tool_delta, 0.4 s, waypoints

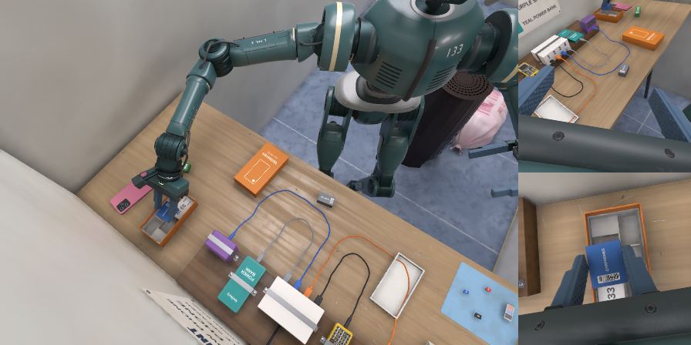R -305 797 277, -27 82 -50, -86 2 51, 41. L 471 605 287, -93 37 -4, 9 34 94, 110. Base. Camera 891, -4 90 44, 100 4 0

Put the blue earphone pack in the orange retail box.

R518496519494501506495 L500500500500500500500 B500500500
